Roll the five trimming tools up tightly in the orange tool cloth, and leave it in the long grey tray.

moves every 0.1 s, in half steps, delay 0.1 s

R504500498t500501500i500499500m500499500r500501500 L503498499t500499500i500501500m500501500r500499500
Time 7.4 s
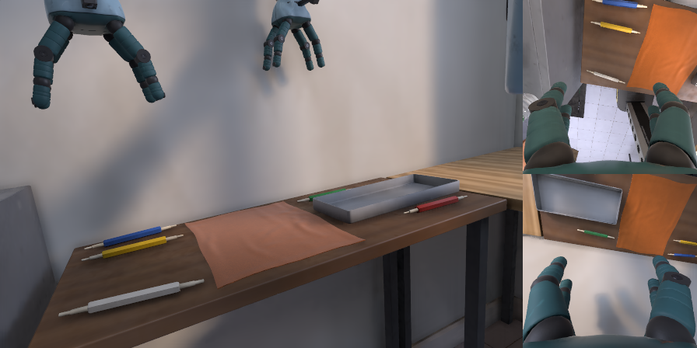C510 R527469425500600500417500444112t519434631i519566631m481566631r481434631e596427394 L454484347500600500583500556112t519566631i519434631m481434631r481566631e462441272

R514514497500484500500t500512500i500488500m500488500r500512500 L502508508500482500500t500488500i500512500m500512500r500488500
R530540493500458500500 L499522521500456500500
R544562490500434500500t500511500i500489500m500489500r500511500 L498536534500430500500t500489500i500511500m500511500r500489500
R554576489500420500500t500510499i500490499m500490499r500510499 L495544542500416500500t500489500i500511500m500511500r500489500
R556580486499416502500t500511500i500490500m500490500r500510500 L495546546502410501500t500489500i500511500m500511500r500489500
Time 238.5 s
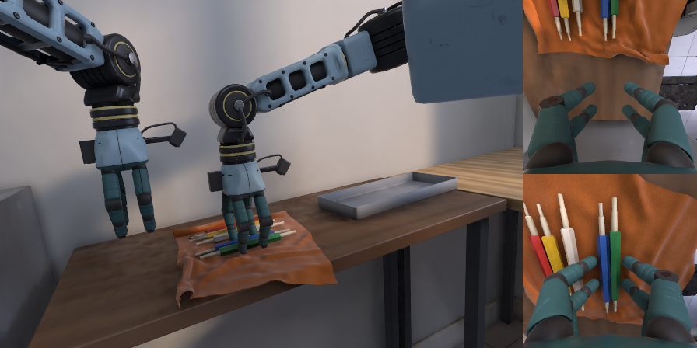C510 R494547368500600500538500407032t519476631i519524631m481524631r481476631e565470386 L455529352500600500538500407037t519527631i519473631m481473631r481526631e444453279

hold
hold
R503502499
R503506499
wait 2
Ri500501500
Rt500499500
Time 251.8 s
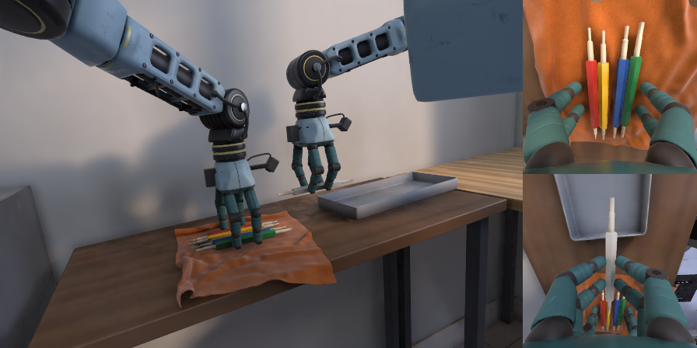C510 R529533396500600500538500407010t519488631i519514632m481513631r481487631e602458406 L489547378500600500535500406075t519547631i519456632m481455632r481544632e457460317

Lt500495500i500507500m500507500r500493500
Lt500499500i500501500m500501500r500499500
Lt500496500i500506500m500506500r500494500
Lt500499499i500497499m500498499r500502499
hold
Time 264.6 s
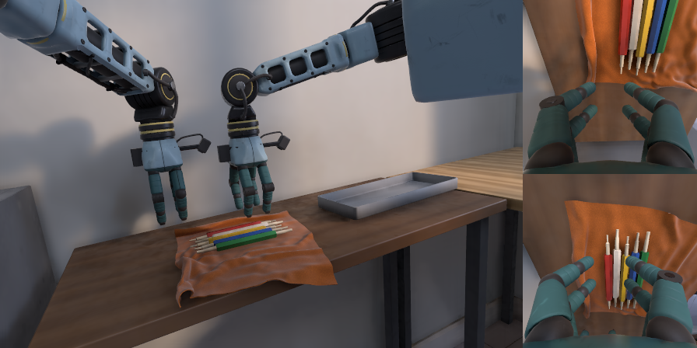C510 R496539389500600500536500407040t519472631i519528631m481528631r481472631e571465392 L459536381500600500537500407037t519526631i519474631m481474631r481526631e451456308

R530498553t500505499i500492499m500492499r500508499 L541510538
R530498553t500499501i500501501m500501501r500499501 L541510538
R529502550i500502501 L537514536
R521524537 L529534525
R514548521 L517552514
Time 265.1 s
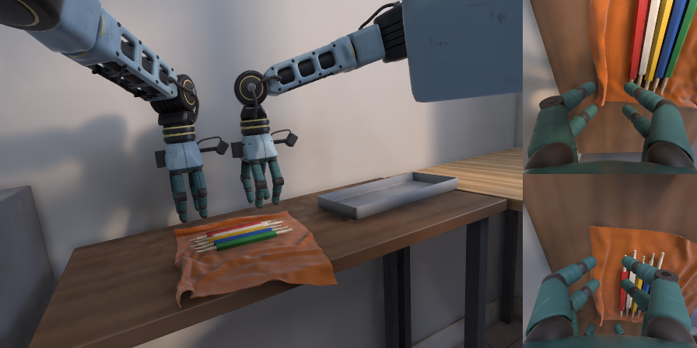C510 R502539400500600500537500407034t519474631i519524631m481525631r481476631e576465395 L466538388500600499537499407037t519526631i519474631m481474631r481526631e456459316

R506558506 L509558505
R502552501r500499500 L503552499
R503534499 L503534499
Rt500505500i500495500m500495500r500505500 Lt500495500i500505500m500505500r500495500
hold
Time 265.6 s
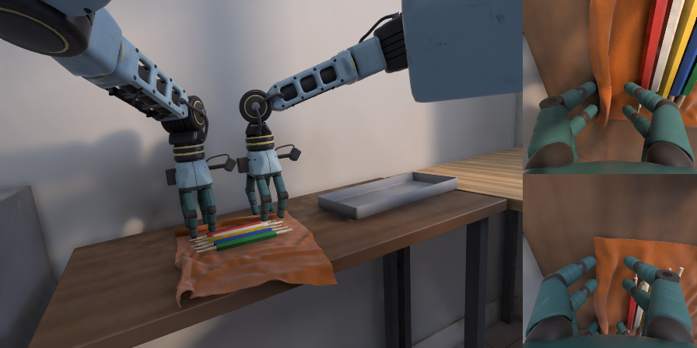C510 R503548403500600500537500407037t519474631i519526631m481526631r481474631e576470395 L468548390500600500537499407037t519526631i519474631m481474631r481526631e459464320

Rt500505500i500495500m500495500r500505500 Li500505500m500505500
Rt500505500i500495500m500495500r500505500 Lt500495500i500505500m500505500r500495500
Rt500505500i500495500m500495500r500505500 Lt500495500i500505500m500505500r500495500
Rt500505500i500495500m500495500r500505500 Li500505500m500505500
Rt500505500i500495500m500495500r500505500 Lt500495500i500505500m500505500r500495500
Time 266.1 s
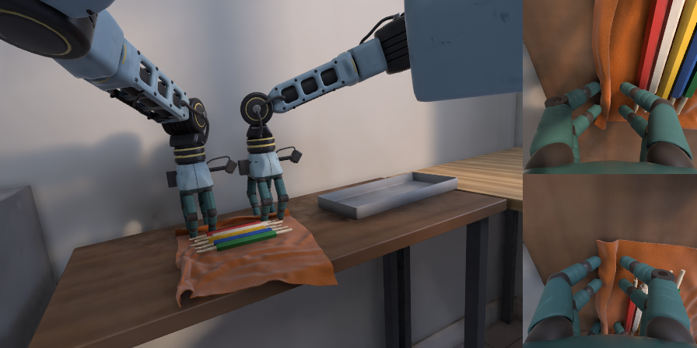C510 R503548402500600500537500407023t519481631i519520631m481519631r481481631e576470395 L468548390500600500537500407023t519520631i519480631m481480631r481520631e459464320

Rt500505500i500495500m500495500r500505500 Lt500495500i500505500m500505500r500496500
Rt500505500i500495500m500495500r500505500 Li500505500m500505500r500496500
Rt500505500i500495500m500495500r500505500 Lt500495500i500505500m500505500r500496500
Rt500505500i500495500m500495500r500505500 Lt500495500i500505500m500505500r500496500
Rt500505500i500495500m500495500r500505500 Li500505500m500505500r500496500
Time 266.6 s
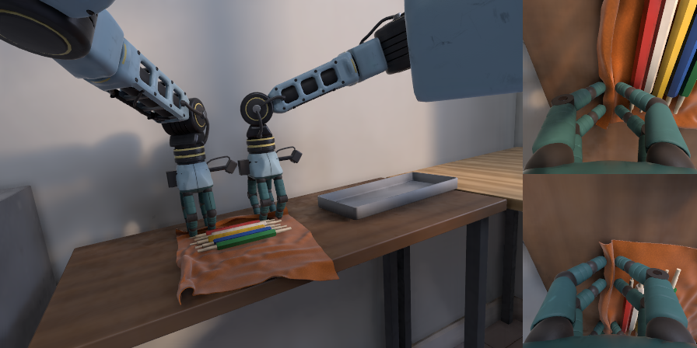C510 R503548402500600500537500407009t519489631i519514631m481513631r481488631e576470394 L468548390500600500537500407010t519514631i519487631m481487631r481515631e459464320

Rt500505500i500495500m500495500r500505500 Lt500495500i500505500m500505500r500496500
Rt500505500i500495500m500494500r500506500 Lt500495500i500506499m500505500r500496500
R501502498t500506499i500494499m500493499r500507499 Lt500499500i500507499m500505500r500496500
Rt500507499i500493499m500498499r500508499 Lt500502500i500506499m500505500r500496500
Rt500504498i500495498m500495498r500505498 Li500507500m500506500r500495500
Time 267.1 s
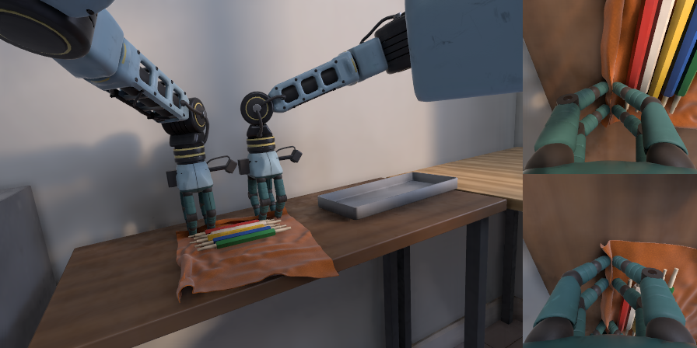C510 R503548402500600500537500407001t519493632i519510632m481511633r481491633e576470395 L469548391500600500537500407002t519509631i519491632m481493632r481510631e459464320

Rt500509496i500487495m500487495r500513494 Li500507499m500506499r500494499
Rt500514493i500480490m500479490r500519490 Lt500498500i500503499m500504499r500497499
Rt500517491i500476487m500475487r500523487 Lt500492497i500510495m500511494r500489495
Rm500476488 Lt500487495i500516491m500518490r500482491
Lt500485493i500521487m500523487r500477488
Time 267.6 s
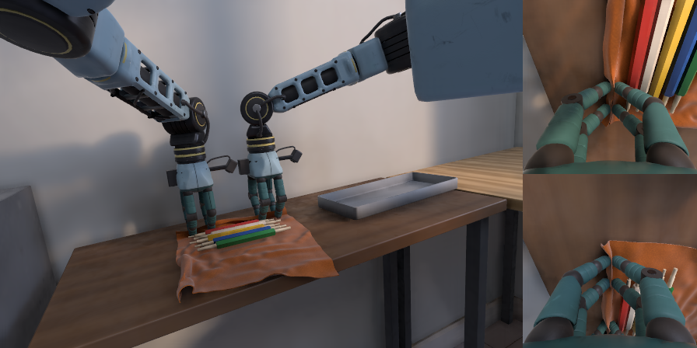C510 R503548402500600500537500407000t519494632i519510632m481510632r481493632e576470395 L468548391500600500537500407001t519511632i519494632m481494633r481510632e459464320

Ri500476488
Li500521488
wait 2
R503500499504498502500t500514492i500479489m500480489r500520489 L502502496504498502500t500487494i500518490m500520489r500480490
R503498499508498502500t500505496i500489494m500490495r500509494 L502500496506498501500t500494497i500507495m500508494r500490495
R503496499510498503500t500495498i500501498m500502498r500496498 L502496496510500503500t500502499i500495498m500495498r500501498
R501494498510500503500t500491499i500506499m500507499r500492499 L500494496510500503500t500505500i500491499m500490499r500506499e491486488
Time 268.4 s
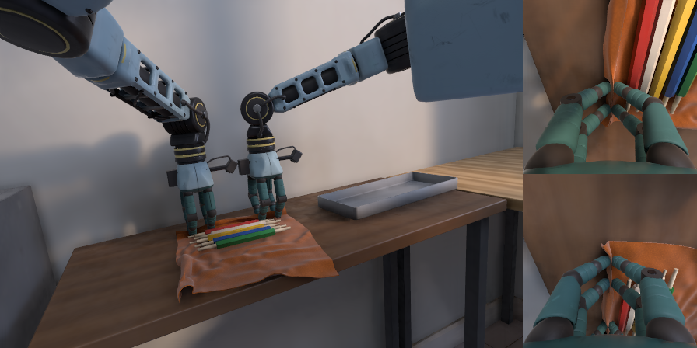C510 R503548402499600501537501407000t519493632i519509632m481509632r481493632e576470395 L468548391499600501537501407000t519510631i519494632m481494632r481510632e459464320

R502492496510500503500t500491500i500507500m500508500r500491500 L501492498510500503500t500506501i500490500m500490500r500507500
R501492498510500503500m500506501 L501490498510500503500i500493501
R497494510509500505500t500498500r500497500 L497494510510500503500m500497500r500502500
R492496523i500501500 L492496523t500500499
R490498535505500503500t500501500r500501500 L488498534505500503500t500499500
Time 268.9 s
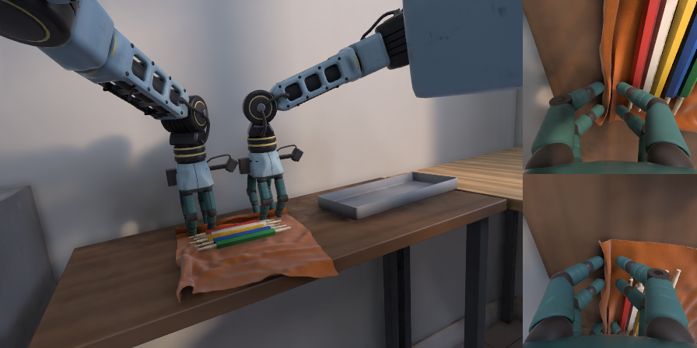C510 R503547403497600508537508408016t519484631i519516631m481516631r481484631e577468396 L468547391497600508537508408015t519516631i519484631m481484631r481516631e457462317

R488498539 L488498539
R487498541504500502500 L487498541504500502500
R488492539504500502500t500494500i500506500m500506500r500494500 L488494539t500506500i500494500m500494500r500506500
R493476526500500500500t500493500i500507500m500507500r500492500 L491478525500500500500t500508500i500493500m500493500r500509500
R497460510495500497500r500493500 L497460510495500497500r500509500
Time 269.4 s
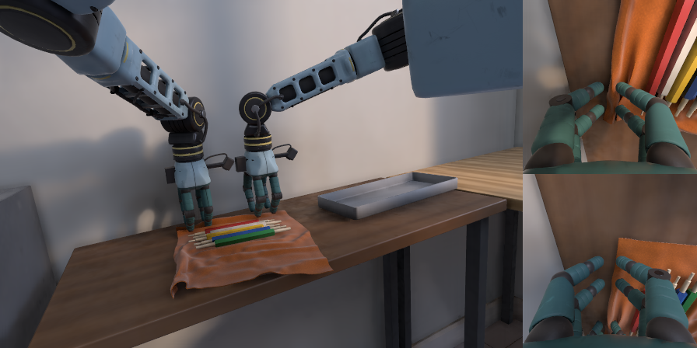C510 R500547410496599510537511408017t519483631i519517631m481517631r481484631e575469394 L465547398496599510537511408017t519516631i519483631m481483631r481517631e460463322

R507446488487500495500t500497500 L507444488487500495500r500505500
R512444474481500492500 L512442474481500494500r500501500
R513458473483500493500 L512456474r500499500
L508474481489500496500
hold
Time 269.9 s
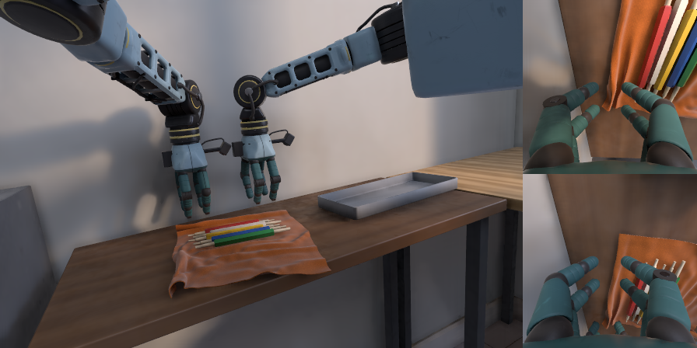C510 R500538409499600503537503407030t519477631i519523631m481523631r481477631e574465394 L466538397499600502537503407030t519523631i519477631m481477631r481524631e461460323

Lr500499500
hold
hold
hold
R503498499
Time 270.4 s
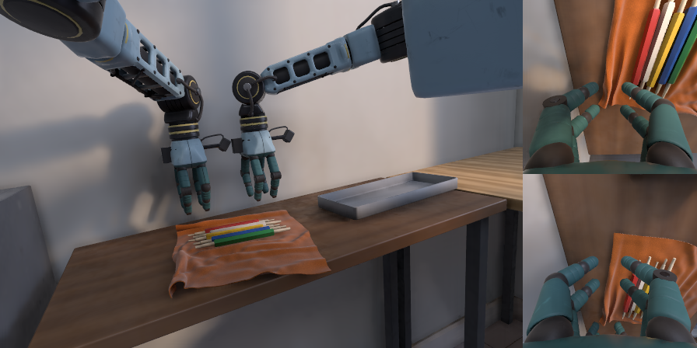C510 R501537408500600500537500407030t519477631i519523631m481523631r481477631e574465394 L466537396500600500537500407030t519523631i519477631m481477631r481523631e461460323

R504508493500506500500t500501500i500499500m500499500r500501500 L504512497500506500500t500499500i500501500m500501500r500499500
R510528482500514500500 L505532496500516500500
R512544474500520500500 L503548495500522500500
R512550474499520502500 L503552495502520501500
R508548481499516502500 L502546496502514501500
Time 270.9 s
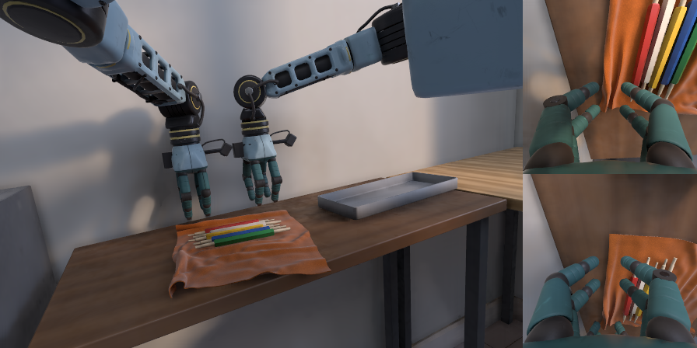C510 R501540406501600500532500405028t519478631i519522631m481522631r481478631e575466394 L466541396500600500532500405028t519522631i519478631m481478631r481522631e461462323

R506542489 L504538497
R505530496 L504528497
R504518497
Rt500505500i500495500m500495500r500505500 Lt500494500i500505500m500505500r500496500
L501502498
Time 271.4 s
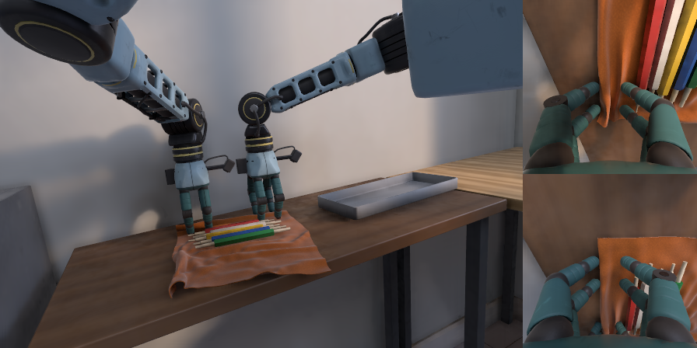C510 R502548404500600500526500403028t519478631i519522631m481522631r481478631e575470394 L466548396500600500526500403028t519522631i519478631m481478631r481522631e462466324

Rt500505500i500495500m500495500r500505500 Li500505500r500496500
Rt500505500i500495500m500495500r500505500 Lt500494500i500505500m500505500r500496500
Rt500505500i500495500m500495500r500505500 Lt500495500i500505500m500505500r500496500
Rt500505500i500495500m500495500r500505500 Lt500495500i500505500r500496500
Rt500505500i500495500m500495500r500505500 Lt500495500i500505500m500505500r500496500
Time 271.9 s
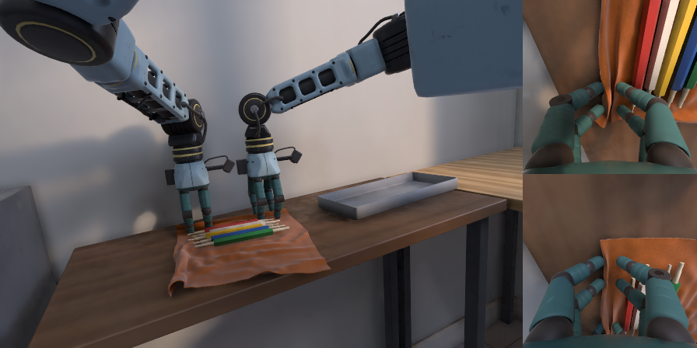C510 R502548404500600500526500403014t519486631i519515631m481515631r481485631e575470394 L466548395500600500526500403013t519514631i519485631m481485631r481517631e462466324

Rt500505500i500495500m500495500r500505500 Lt500495500i500505500m500505500r500496500
Rt500505500i500495500m500495500r500505500 Lt500495500i500505500m500505500r500496500
Rt500505500i500494500m500494500r500506500 Lt500495500i500505500m500505500r500496500
Rt500506499i500493499m500494499r500506499 Lt500495500i500506500m500505500r500496500
Rt500507499i500498499m500493499r500506499 Lt500499500i500507499m500505500r500496500
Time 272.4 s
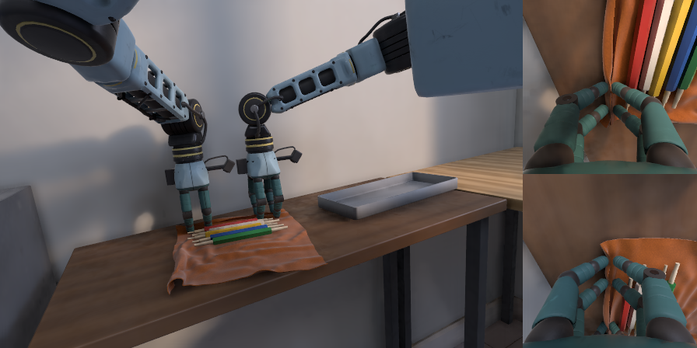C510 R502548404500600500526500403004t519491632i519512632m481510632r481490632e575470394 L466548395500600500526500403002t519508631i519490632m481491631r481512631e462466324

Rt500506499m500494499r500507499 Lt500500499i500508499m500505500r500501500
Rt500502499m500493499 Li500503499m500506500
Rt500502499i500497499m500497499r500504499 Lt500497499i500504498m500505499r500498499
Rt500507497i500489496m500489495r500511495 Lt500492497i500511495m500508496r500490497
Rt500512495i500482492m500482491r500518491 Lt500488495i500518491m500514491r500482493
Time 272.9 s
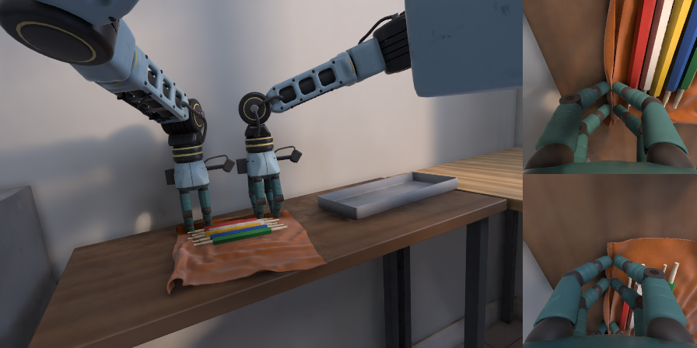C510 R502548404500600500526500403001t519495632i519512632m481508633r481492633e575470394 L466548396500600501526501403001t519510632i519492632m481495632r481513631e462466324

Rt500515493i500478489m500477488r500523487 Lt500485493i500523488m500519488r500478490
Rr500522487
Rt500514492
hold
Rm500478488
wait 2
R505496503 L503500499
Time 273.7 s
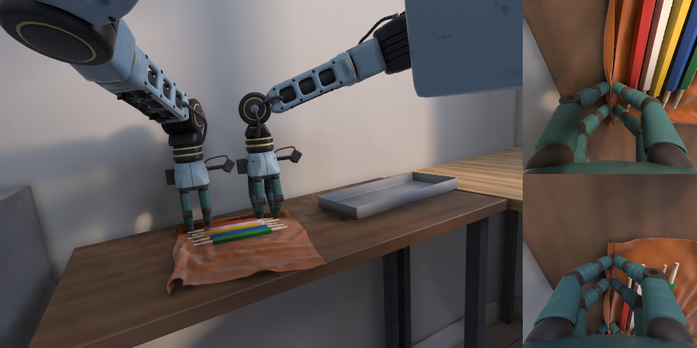C510 R502548404500600500526500403000t519496631i519511632m481508632r481492632e575470394 L466548396500600501526501403000t519509631i519492632m481495632r481511631e462466324

R509490509501498498500 L503498499
R505488516500494500500 L504496500
R500490521500488500500 L504494500
R496494523500486500500 L504492500500494500500
R495496525502484501500 L504490500500488500500
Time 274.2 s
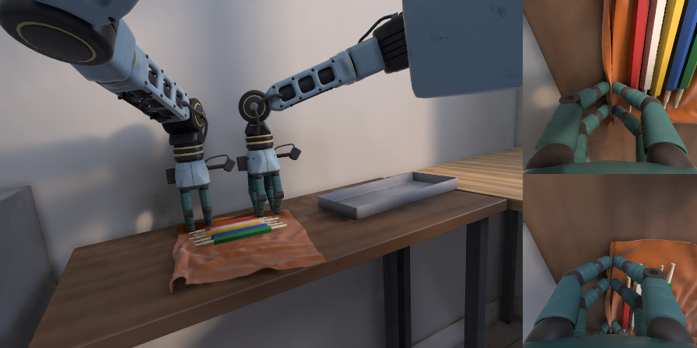C510 R502547407500600500529500404000t519496631i519511632m481508632r481492632e575470394 L467548396500600500526500403000t519509632i519493632m481495632r481511631e462465324

R493496526502484501500 L504492502500480500500
R493496526502484501500t500514493 L503492504500476500500
R495496518 L501494503500480500500
L502496501
hold
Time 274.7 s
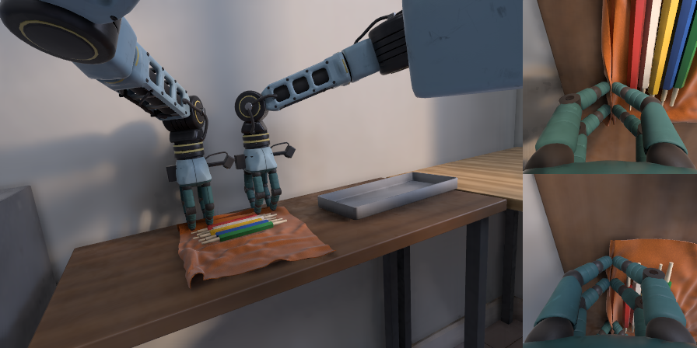C510 R501546411500600500538500408000t519496631i519511632m481508632r481492632e572471392 L467547397500600500538500407000t519509631i519493632m481495632r481511631e463465324

hold
hold
hold
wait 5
R506486494 L503484495
R507472488500502500500 L505472491502502501500
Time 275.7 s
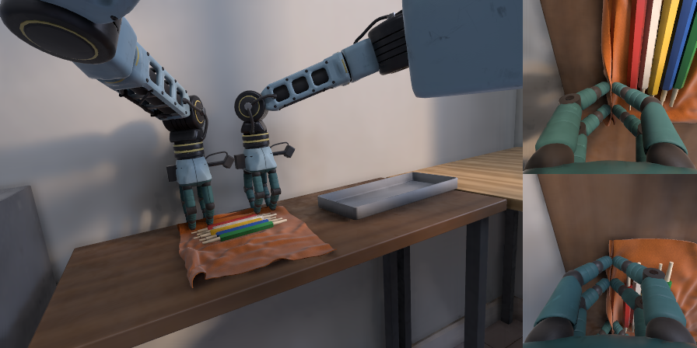C510 R501546412500600500539500408000t519496631i519511632m481508632r481492632e572471391 L467546397500600500539500408000t519509631i519493632m481495632r481511631e463465324

R511462481504502502500 L508462481504504502500
R513460473508504502500 L510460474507504504500
R517466464511502504500 L515464465511502506500
R519470458513502505500 L515470460515500506500
R521480454515500506500 L518480455515500506500e467470452
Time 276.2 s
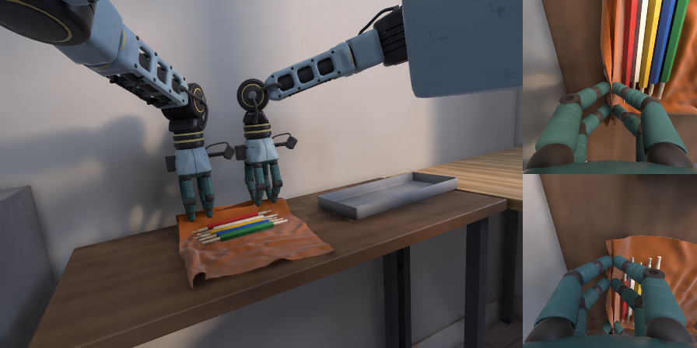C510 R502540408499600504537504407000t519496631i519511632m481508632r481492632e576466395 L468541394498600504537504407000t519509631i519493632m481495632r481511631e458460320

R521488452515500506500 L519490453515500506500e470474451
R521498454513500505500 L521498454513500505500e476480460
R520508456513500505500 L521506454511500504500
R518514459511500504500 L518512459510500503500
R516516463510500503500 L516516463510500503500
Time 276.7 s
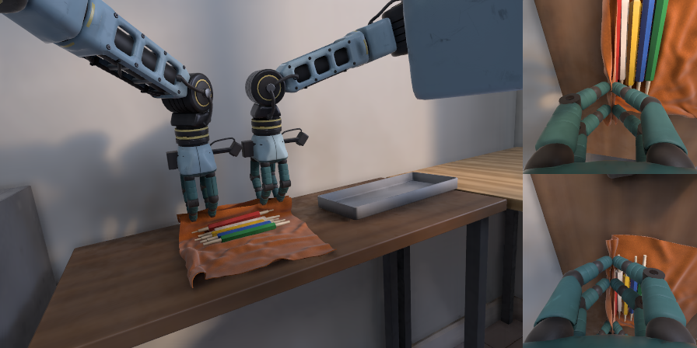C510 R505538400494599514537515408000t519496631i519511632m481508632r481492632e582462399 L471539385494599514537515408000t519509631i519492632m481494632r481511631e452455310

R515518465 L514520467508500502500r500480490
R514518471505500503500r500522488 L514520471506500501500i500522488
R510514478t500508495i500484492m500485492r500515491 L509514480t500490495i500516491m500513492r500486493
Rt500497498i500495497m500497497r500503496 L507508488502500501500t500499498i500503496m500501497r500496497
Rt500490500i500503499m500506499r500494499 Lt500506500i500494499m500492500r500504500
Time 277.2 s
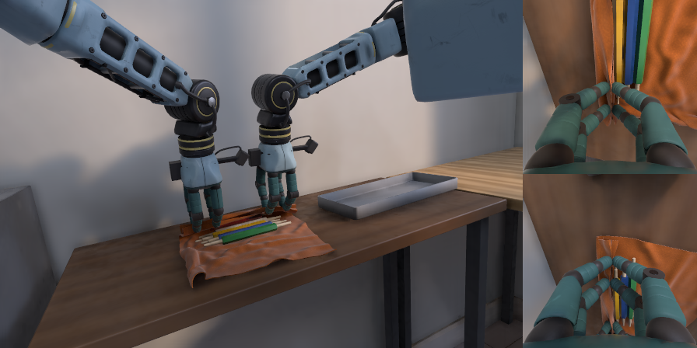C510 R508542394492598519536521409000t519496631i519511632m481508632r481492632e582462399 L474542380492598519537521409000t519508631i519492632m481494632r481510631e450456305

Rt500489501i500505500m500508500r500493500 Lt500507500i500492499m500491500r500505500
Rt500491501i500507501m500509500r500492500 Lt500507500i500492500m500491500r500506501
Rt500497500i500504501m500505500r500496500 Lt500503500i500495500m500495500
Rm500501500 Li500499500m500499500r500501500
R503498499498500499500t500495500i500506500m500506500r500494500 L501498498498500499500t500506500i500494500m500494500r500507500
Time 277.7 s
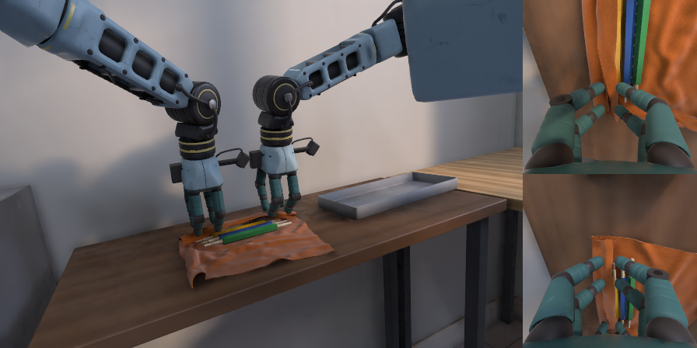C510 R508542393492598519536521409014t519484631i519514631m481515631r481485631e582462399 L474543379492598519537521409014t519515631i519485631m481485631r481515631e450456305

R502498501490500497500t500488500i500512500m500511500r500488500 L500498500490500497500t500511500i500489500m500489500r500512500
R501500503481500492500t500489500m500511500r500489500 L499498502481500494500m500489500r500511500
R500500504474500490500 L500498504474500490500
R500498504468500487500 L500498504468500487500
R501498503467500489500 L502498505468500487500
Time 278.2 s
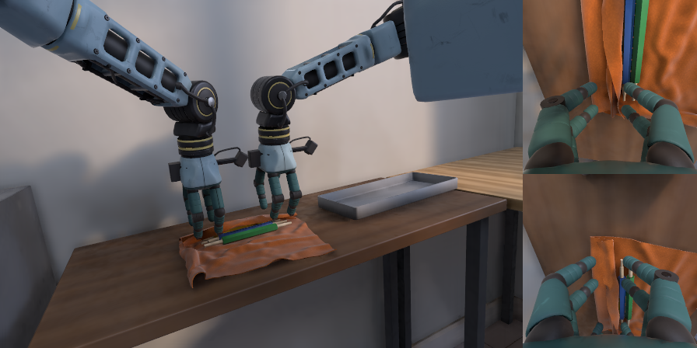C510 R508542393496599512537513408036t519473631i519526631m481526631r481474631e582463399 L474543379495599512537513408036t519526631i519474631m481474631r481526631e451456308

R501498503467500489500 L503498504467500486500
R501498503467500489500 L503498504466500488500
R503498499467500489500 L503496499468500487500
R509498484477500492500 L508498486477500492500
R514500467487500495500 L515498469
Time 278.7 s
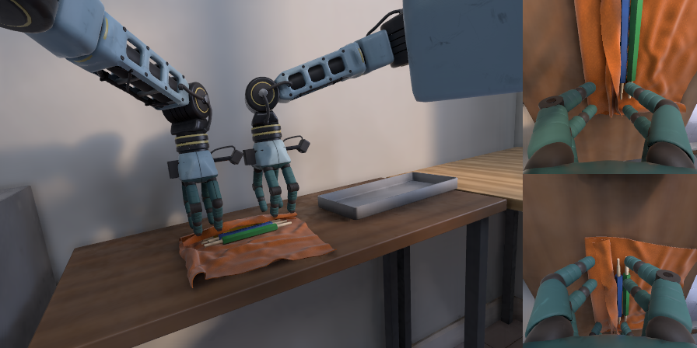C510 R508542394504599490537489408038t519473631i519527631m481527631r481473631e580468397 L474543379504599489537488408037t519527631i519473631m481473631r481527631e456459316

R520498452 L520498456
R524498444 L521498450
R525498443 L522498448
R525494443502500501500t500499500i500501500m500501500r500499500 L522496448
R523478442510500503500 L519486449504500500500e481480464
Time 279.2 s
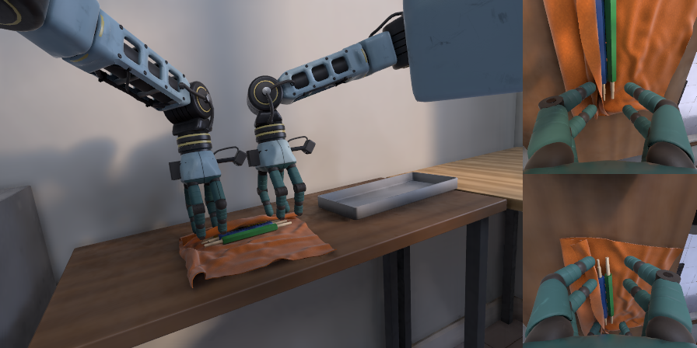C510 R511542385506599485537483408038t519473631i519527631m481527631r481473631e582468398 L477542372506599484537483409037t519527631i519473631m481473631r481527631e454459313

R523460437517502507500 L519472449511500504500t500502500i500498500m500499500r500501500e478472454
R523460424519506506500i500501500m500501500 L519464440518506505500
R524472410519512506500 L520466426521510507500
R526486398516516504500 L520476413519516506500m500499500r500501500
R525494400513516505500 L521486411518518505500
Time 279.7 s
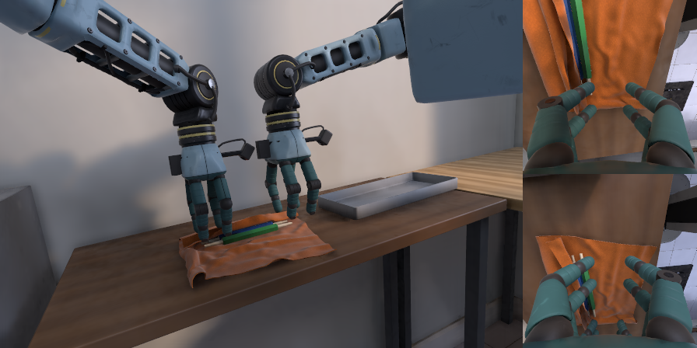C510 R515537373502600494534494406040t519472631i519528631m481528631r481472631e584463400 L480538362503600492535492407040t519528631i519472631m481472631r481528631e449454302

R521496425 L517492432
R512498457504506502500
hold
L504500497499502502500
L503500499
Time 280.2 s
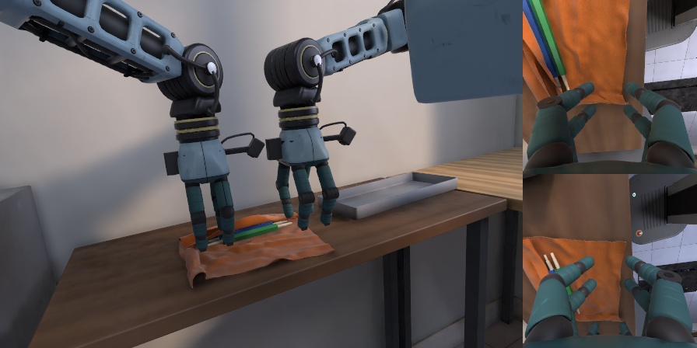C510 R518536360500600500528501404040t519472631i519528631m481528631r481472631e581461399 L483536350500600500528500404041t519529631i519472631m481472631r481528631e445453289

hold
L504498497500500500500
L503498499
hold
hold
R500500500
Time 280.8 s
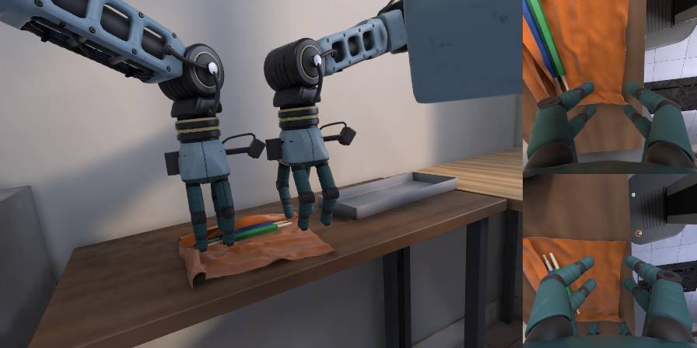C510 R518536359500600500527500404040t519472631i519528631m481528631r481472631e581461399 L483536350500600500527500404041t519529631i519472631m481472631r481528631e446453290

hold
hold
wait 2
R503510495t500505500i500495500m500495500r500505500 L505510498t500495500i500504500m500505500r500495500
R503520490500502500500 L509520496500502500500
R501528487t500501500i500499500m500499500r500501500 L511528492i500505500
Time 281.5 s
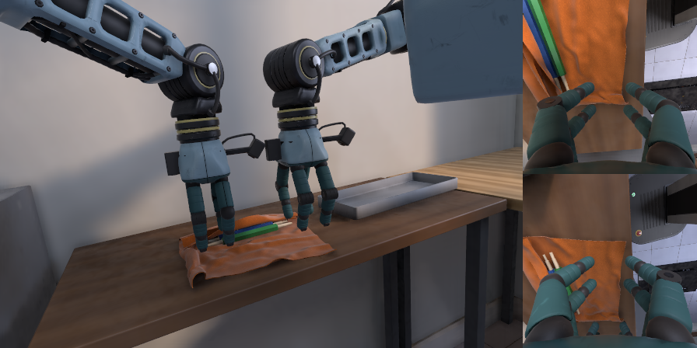C510 R518536359500600500527500404039t519473631i519528631m481528631r481473631e581461398 L483536350500600500527500404040t519528631i519472631m481472631r481528631e446453290

R499532486t500504499i500493498m500493498r500507498 L512530491m500504499r500497499
R499532486502502501500t500501500i500499500m500499500r500501500 L512532491500502500500t500494499i500510498m500510498r500490498
R501532487t500505499i500493499m500494499r500507499 L511532492t500498499i500503499m500504499r500496499
R501532489500502500500t500500501i500501501m500501501r500499501 L508532493t500500501i500499501m500498501r500501501
R501530494 L505530496i500496501
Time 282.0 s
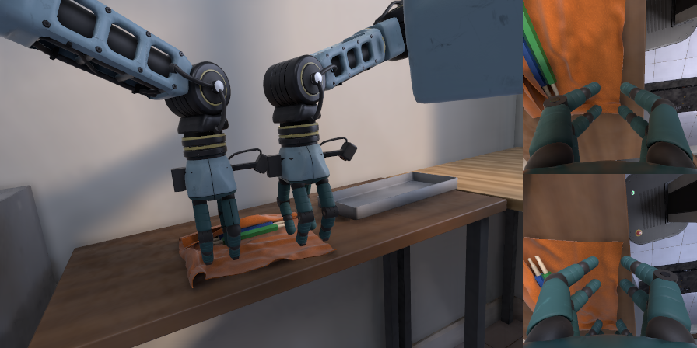C510 R518543357500600500526500404028t519478631i519522631m481522630r481478630e579464397 L485543349500600500526500404024t519521630i519481630m481482630r481519630e446456291

R502528496 L504528497t500502501m500496501
R503526499t500499500 L503526499
R503518499 L503518499
Rt500506500i500494500m500495500r500505500 Lt500494500i500504500m500505500r500495500
Rt500506500
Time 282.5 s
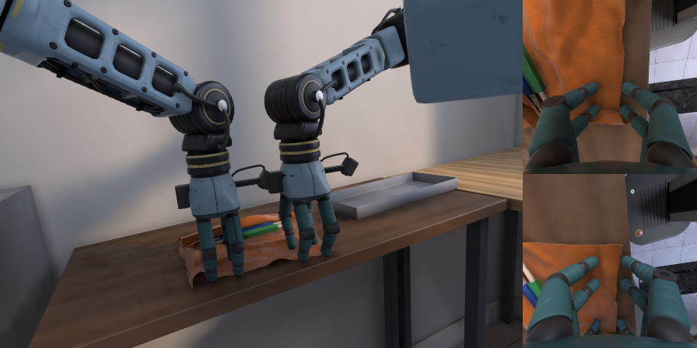C510 R518548356501600500526500403030t519477631i519523631m481523631r481478631e578468396 L485548348500600500526500403030t519523631i519477631m481477631r481522631e446458293

Rm500495500r500505500 Lt500494500i500504500r500495500
Rt500506500i500494500m500495500r500505500 Lt500494500i500504500m500505500r500495500
Rt500506500i500494500m500495500r500505500 Lt500494500i500504500m500505500r500495500
Ri500494500m500495500r500505500 Lt500494500i500504500r500495500
Rt500506500i500494500m500495500r500505500 Lt500494500i500504500m500505500r500495500
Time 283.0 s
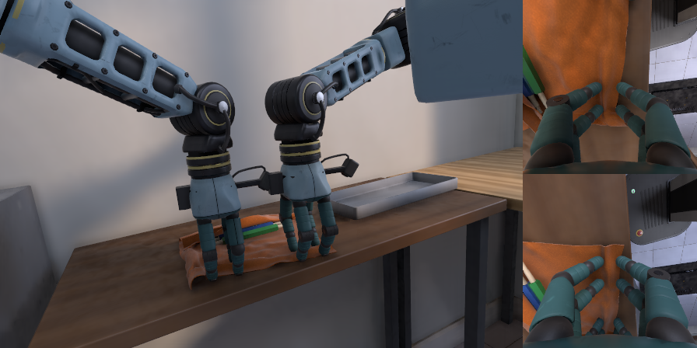C510 R518548356500600500526500403013t519485631i519515631m481516631r481484631e578468396 L485548348500600500526500403017t519515632i519482631m481483631r481516631e446458293

Rt500505500i500494500m500495500r500505500 Lt500494499i500504500m500505500r500495500
Rt500505500i500494500m500495500r500505500 Lt500494499i500504500r500495500
Rt500505500i500494500m500495500r500505500 Lt500494500i500504500m500505500r500494500
Rt500505500i500494500m500495500r500505500 Lt500495500i500504500
Rt500501499i500493499m500495500r500505500 Lt500495500i500504500m500505500r500494499
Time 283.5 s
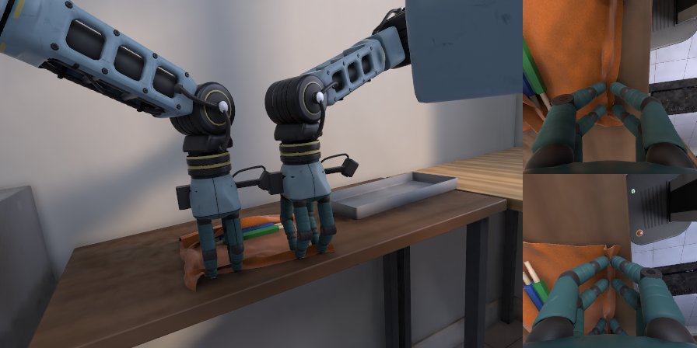C510 R518548356500600500526500403000t519491632i519508632m481509631r481491631e578468396 L485548348500600500526500403003t519507631i519487631m481488631r481510632e446458293

Rt500501499i500497499m500494500r500505500 Lt500495500i500499500m500505500r500494499
Rm500493499r500506499 Li500499500m500505500r500494500
Ri500496498m500494499r500503499 L501504498500500500500m500501500
Rt500508497i500488495m500490495r500510495 Lt500496498i500505498m500505498r500496498
R502506501t500512495i500481491m500483491r500518491 Lt500492496i500513496m500513495r500488494
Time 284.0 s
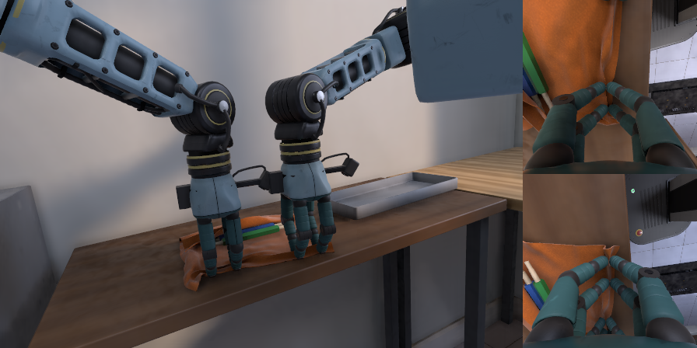C510 R518548356500600500526500403000t519490632i519507632m481507633r481492633e578468396 L485548348500600500526500403000t519502632i519486632m481490632r481505632e446458293

Rt500515492i500477487m500478487r500523487 Lt500487493i500520491m500520490r500482489
Lt500486492i500522490m500522489r500479488
Rr500522488
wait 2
R504498497 L503496495e500490500
R505492496 L506488489500498500500
R508488489500496500500 L512486479500496500500
R514486483500494500500e501482503 L518486471500492500500
